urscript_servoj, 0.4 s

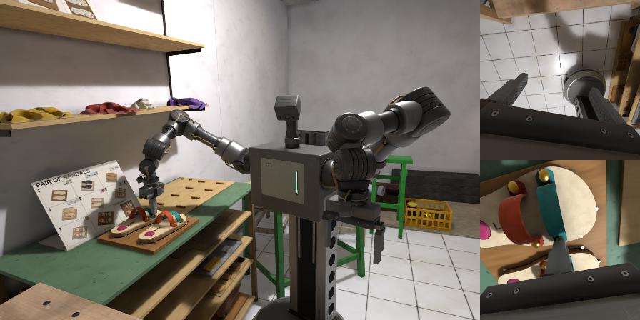R joints -37 133 24 107 -60 25 28, 470 -460 72, 0 0 -100, -95 -32 0, 0. L joints -25 137 29 105 -72 39 134, 455 438 192, 0 0 -100, 0 -100 0, 110. Torso joints 612. Base. Camera 1094 709 568, -70 -68 -22, -69 72 -5
servoj([-0.6460, 2.3176, 0.4258, 1.8736, -1.0476, 0.4358, 0.4946]) # right
rq_move(255) # right
servoj([-0.4308, 2.3952, 0.4975, 1.8336, -1.2538, 0.6759, 2.3331]) # left
rq_move(0) # left
set_torso([0.612])
set_base([0.000, 0.000, 0.0000])

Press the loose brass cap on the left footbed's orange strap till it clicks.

servoj([-0.6590, 2.3111, 0.4221, 1.8785, -1.0387, 0.4218, 0.4969]) # right
servoj([-0.4328, 2.3964, 0.4981, 1.8329, -1.2529, 0.6753, 2.3340]) # left
set_base([0.000, 0.000, -0.0001])
